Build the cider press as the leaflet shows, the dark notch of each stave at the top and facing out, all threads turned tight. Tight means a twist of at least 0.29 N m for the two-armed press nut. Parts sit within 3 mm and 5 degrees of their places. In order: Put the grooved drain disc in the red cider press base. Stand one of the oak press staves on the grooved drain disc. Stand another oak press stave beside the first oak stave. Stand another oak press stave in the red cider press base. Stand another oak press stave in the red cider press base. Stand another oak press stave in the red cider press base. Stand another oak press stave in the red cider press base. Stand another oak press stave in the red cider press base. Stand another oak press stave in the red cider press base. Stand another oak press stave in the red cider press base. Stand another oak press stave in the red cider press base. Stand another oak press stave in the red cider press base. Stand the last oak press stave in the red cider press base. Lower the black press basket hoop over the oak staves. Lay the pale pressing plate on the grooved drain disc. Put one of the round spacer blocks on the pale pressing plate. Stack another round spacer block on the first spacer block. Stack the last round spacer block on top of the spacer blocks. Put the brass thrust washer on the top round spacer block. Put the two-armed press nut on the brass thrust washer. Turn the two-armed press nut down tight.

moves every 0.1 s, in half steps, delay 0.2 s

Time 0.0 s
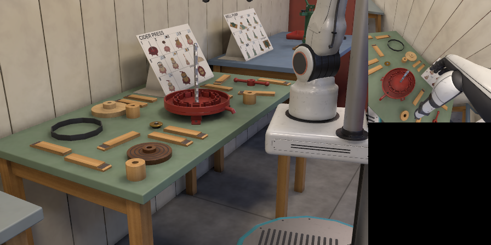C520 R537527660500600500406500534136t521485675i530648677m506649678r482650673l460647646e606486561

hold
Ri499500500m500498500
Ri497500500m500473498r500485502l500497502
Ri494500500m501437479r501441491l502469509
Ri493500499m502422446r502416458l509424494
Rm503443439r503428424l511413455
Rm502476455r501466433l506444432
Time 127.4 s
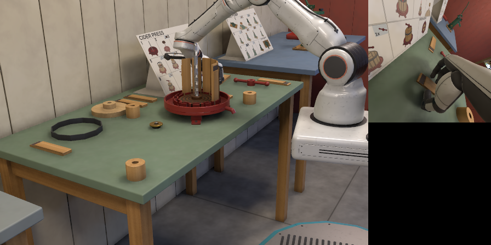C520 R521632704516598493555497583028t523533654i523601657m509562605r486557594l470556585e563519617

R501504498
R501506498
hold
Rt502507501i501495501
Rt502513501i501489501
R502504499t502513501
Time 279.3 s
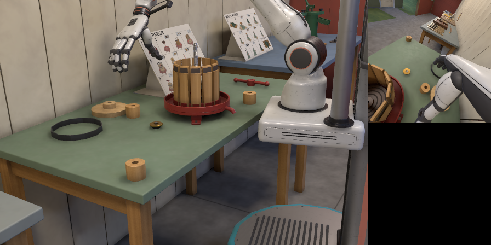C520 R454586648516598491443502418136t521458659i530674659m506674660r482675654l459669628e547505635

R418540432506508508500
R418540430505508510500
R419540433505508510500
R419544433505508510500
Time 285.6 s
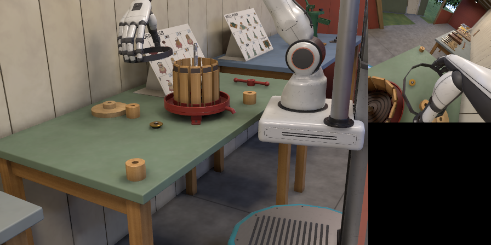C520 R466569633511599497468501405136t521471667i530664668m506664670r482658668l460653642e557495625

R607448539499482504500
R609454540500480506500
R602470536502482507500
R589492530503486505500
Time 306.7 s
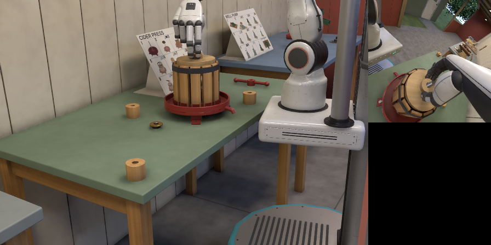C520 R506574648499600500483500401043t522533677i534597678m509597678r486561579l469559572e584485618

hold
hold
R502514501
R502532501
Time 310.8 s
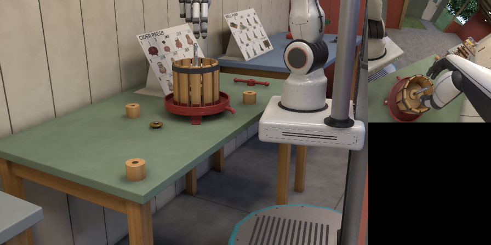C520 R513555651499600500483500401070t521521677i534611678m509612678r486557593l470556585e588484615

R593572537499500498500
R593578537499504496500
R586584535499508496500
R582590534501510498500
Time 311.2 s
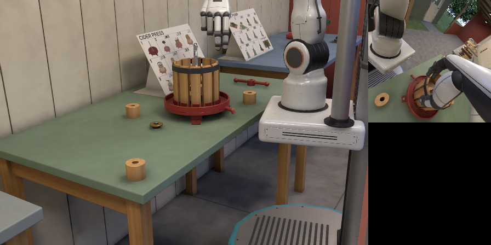C520 R534571660499600498484498401070t521521677i534611678m509612678r486557593l470556585e592484613

R577596530501514498500
R571598529502516499500
R562600524504514499500
R553600517506512500500
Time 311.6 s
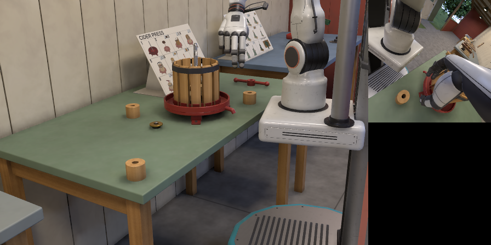C520 R552591667500600497475497403070t521521677i534612678m509612678r486557593l470556585e592484617

R538592511506508500500
R519568506
R506542502
R501516498
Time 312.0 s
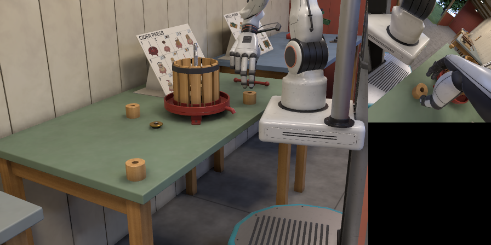C520 R561610671499600498467498406070t521521677i534612678m509612678r486557593l470556585e592486626

R501502498502500499500
hold
hold
hold
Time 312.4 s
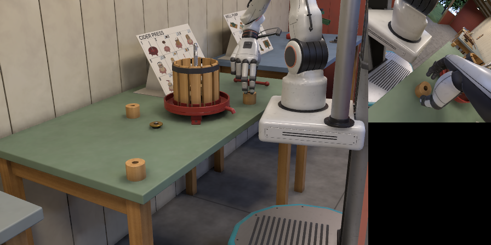C520 R562616671500600499467499406070t521521677i534612678m509612678r486557593l470556585e591486629

hold
R498500499
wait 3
R499510504
R498520506
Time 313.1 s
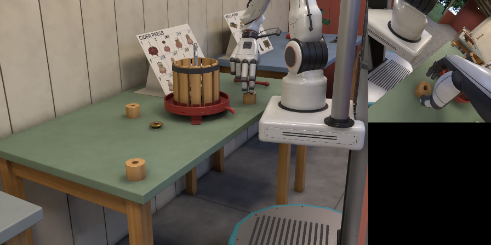C520 R562616671500600500467500406070t521521677i534612678m509612678r486557593l470556585e591487629

R499524504
R499520502
R500512500
R500506500
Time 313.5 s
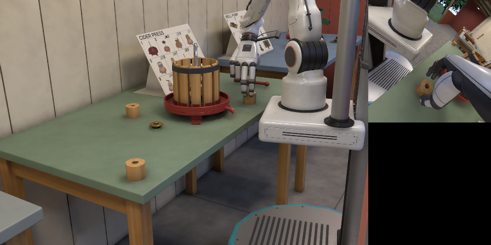C520 R562619672500600499467499406070t521521677i534612678m509612678r486557593l470556585e590488632

hold
R501500498
Rt500504500i500497500m500497500
Rt500510500i500491500m500491500
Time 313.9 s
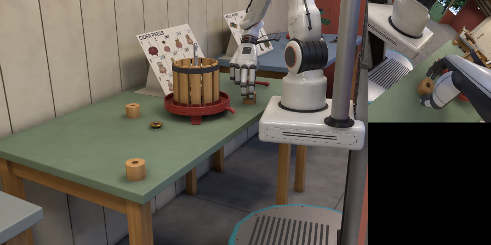C520 R562621672500600499467500406070t521521677i534612678m509612678r486557593l470556585e589488633

Rt500513500i500488500m500488500
Rt500512500i500488500m500488500
Rt500509500i500494500m500495500
Rt500499500i499499500m500499500
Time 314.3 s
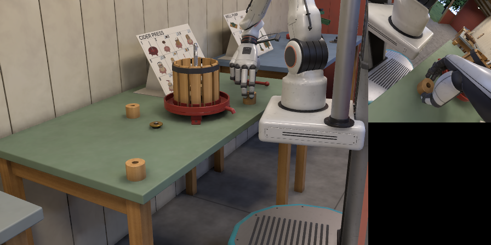C520 R562621672500600500467500406050t521531677i534602678m509602678r486557593l470556585e589488633

R500500500t501504499i499497499m500498499r500501499l500500499
Rt501509498i499495499m500495498r500500496l501500496
Rt501512498i499494499m500494498
Rt501511497r500500496l501501496
Rt501513497i499492498m500493498r500500496l501501496
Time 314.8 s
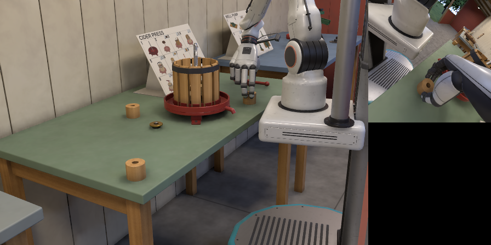C520 R562621672500600500467500406047t521532677i534600678m509600678r486557592l470556583e589488633

Rr500500496
Rr500501496l500501497
R500496500i499493499r500501496l500501497
R498480499
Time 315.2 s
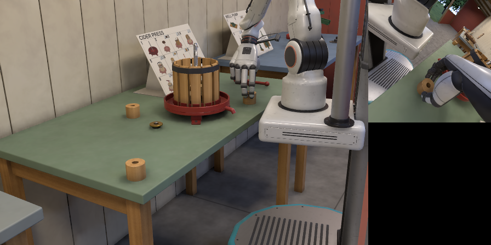C520 R562621672500600500467500406046t522532676i534599678m509600678r486557587l470557578e589488633

R494458498t500513498r499501496l500501497
R485432496499498498500
R471412492497496497500
R458402488497494495500r500502498l500501498
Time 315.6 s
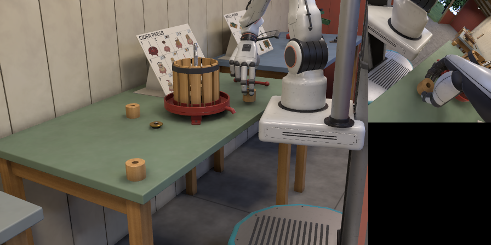C520 R561617672500600500467500406046t522532676i534599678m509600678r486558583l470558575e590487630

R450400486497492495500
R444400484495490494500
R441402481497490495500r499502499
R438402476499490496500
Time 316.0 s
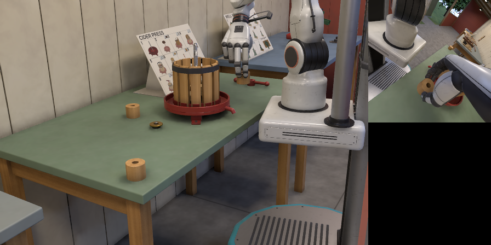C520 R554599670503600499470500404046t521532676i534599678m509600678r486559580l469559573e591485620

R439408474499490498500
R434408470500490500500
R432414468500490500500
R428416462499490502500
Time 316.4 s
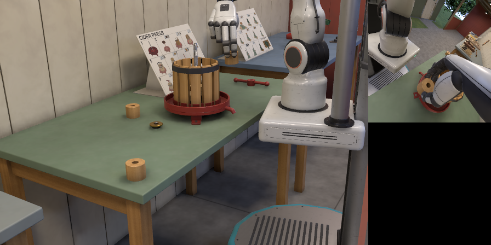C520 R540575665506600500479501402046t521532676i534599678m509600678r485561579l469559572e591484616

R424422459499490504500
R423430457499490504500
R421440456498490506500
R428460460496492507500
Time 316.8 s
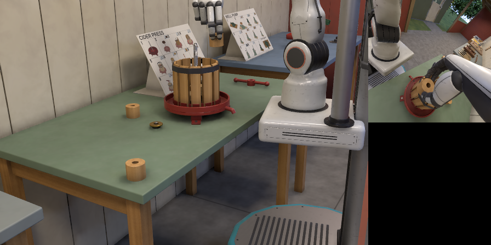C520 R525557658505600502487503401046t521532676i534599678m509600678r485561579l469559572e590484615

R443482467
R464508479496498505500
R481526488
R493520494
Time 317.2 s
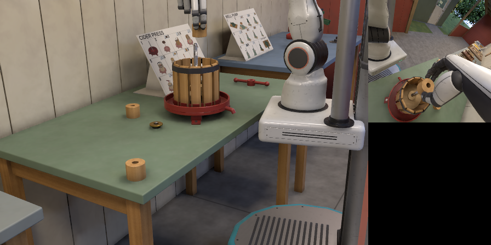C520 R509547650502600502493502400046t521532676i534599678m509600678r485561579l469559572e585485617

hold
R502498501
hold
hold
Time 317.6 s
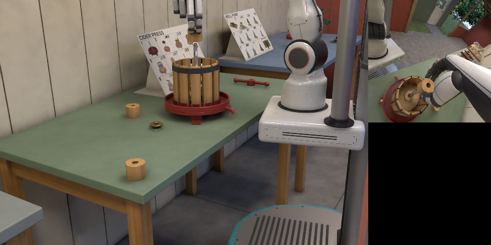C520 R506551648500600501493501400046t521532676i534599678m509600678r485561579l469559572e584485617

hold
R502498499
R504498499
hold
R502498501
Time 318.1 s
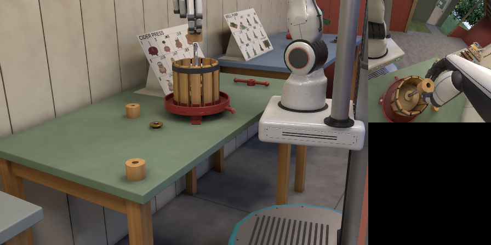C520 R506551648500600500493500400046t521532676i534599678m509600678r485561579l469559572e584485617

hold
hold
R500500500499500498500
R498504501
R498508501499500498500
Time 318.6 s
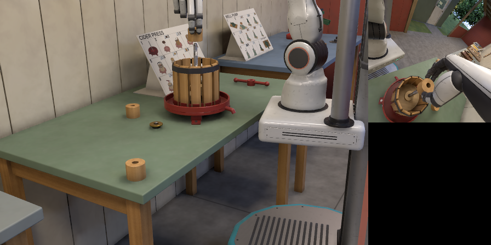C520 R507551648500600500493500400046t521532676i534599678m509600678r485561579l469559572e584485617

R500508500
R502506501
R502508499
R502508499
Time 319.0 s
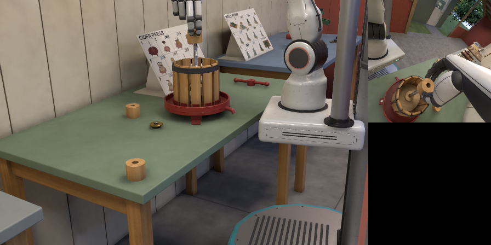C520 R506553648502600499493500400046t521532676i534599678m509600678r485561579l469559572e582485618

R500508500
R502508501
R502510499
R502506499
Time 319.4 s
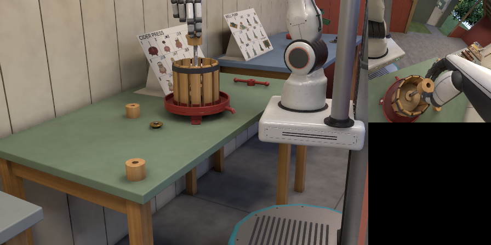C520 R506555648502600500493500400046t521532676i534599678m509600678r485561579l469559572e582485618

hold
hold
R502518501
R502538501
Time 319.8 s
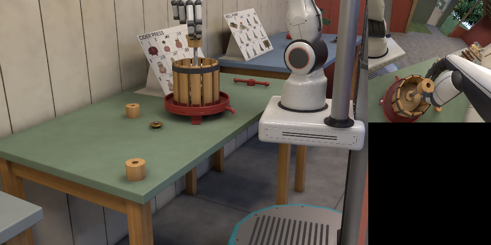C520 R506556648502600499493500400046t521532676i534599678m509600678r485561579l469559572e582485618

R502554501
R501560498
R502564499
R502562499
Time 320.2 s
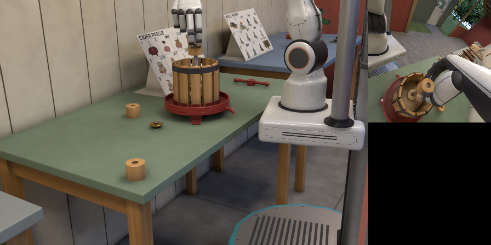C520 R506566648502600499493500400046t521532676i534599678m509600678r485561579l469559572e581486619

R502564499
R501562498
R502554499
R502542499
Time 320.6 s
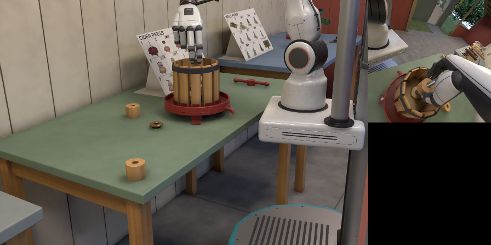C520 R506580648502600499493500400046t521532677i534599678m509599678r485561579l469559572e579487621

R502524501
hold
hold
R501496498
